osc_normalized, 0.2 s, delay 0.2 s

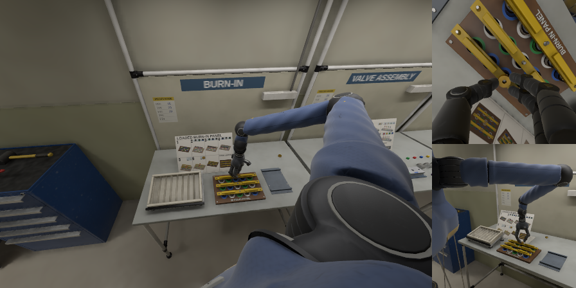R 559 -555 84, -1 1 -100, -24 97 1, 19, tips 0 -22 177, 15 20 178, -15 20 178. Base. Camera 124 -61 889, 62 -45 -64, -59 -81 0

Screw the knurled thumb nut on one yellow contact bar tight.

[0.003, -0.002, -0.003, -0.006, -0.009, 0.579, 0.76, 0.000, 0.000, 0.000, 0.000, 0.000, 0.000, 0.000, 0.000, 0.000, 0.000, 0.000, 0.000]
